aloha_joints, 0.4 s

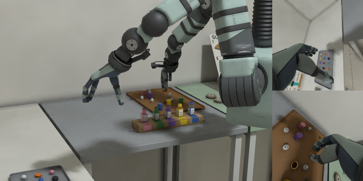R joints 131 27 -7 90 31 -1 22, 522 -507 870, 0 0 -100, 48 -88 0, 14, tips 13 25 105, 21 50 105, 6 52 105, -8 35 48. L joints 170 -13 -36 129 -34 -11 -11, 433 287 1054, 0 0 -100, -100 0 0, 81, tips 13 10 103, 18 -89 104, 3 -89 105, -11 -90 102. Torso joints 680. Base. Camera -109 1373 1444, 36 -89 -29, -92 -38 0
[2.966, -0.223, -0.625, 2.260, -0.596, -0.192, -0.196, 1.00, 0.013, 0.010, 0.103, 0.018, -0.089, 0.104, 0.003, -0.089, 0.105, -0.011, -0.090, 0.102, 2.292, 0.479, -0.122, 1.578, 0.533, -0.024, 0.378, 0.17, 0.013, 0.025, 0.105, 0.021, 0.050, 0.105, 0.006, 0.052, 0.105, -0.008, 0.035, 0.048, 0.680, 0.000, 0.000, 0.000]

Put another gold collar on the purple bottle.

[2.966, -0.224, -0.624, 2.258, -0.596, -0.194, -0.195, 1.00, 0.013, 0.010, 0.103, 0.018, -0.089, 0.104, 0.003, -0.089, 0.105, -0.011, -0.090, 0.102, 2.479, 0.381, -0.043, 1.907, 0.643, 0.056, 0.505, 0.00, 0.013, 0.036, 0.102, 0.019, 0.044, 0.103, 0.005, 0.047, 0.103, -0.008, 0.036, 0.047, 0.680, 0.000, 0.000, 0.000]
